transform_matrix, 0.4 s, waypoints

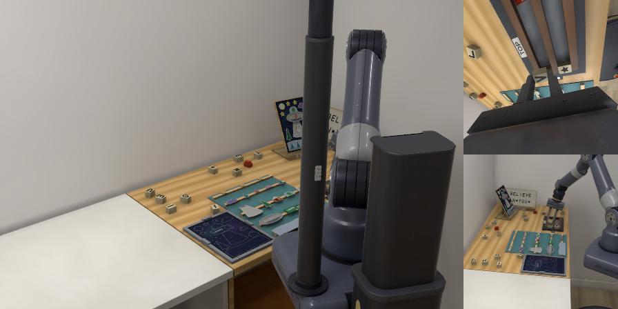R 534 -162 74, 14 22 -96, -90 -39 -22, 28. Base. Camera -1013 522 844, 90 -19 -39, -21 -98 -1
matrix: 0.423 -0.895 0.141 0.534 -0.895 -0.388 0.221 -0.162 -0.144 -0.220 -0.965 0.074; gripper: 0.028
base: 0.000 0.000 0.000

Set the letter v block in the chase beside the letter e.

matrix: 0.472 -0.871 0.135 0.534 -0.871 -0.436 0.227 -0.162 -0.139 -0.225 -0.965 0.068; gripper: 0.020
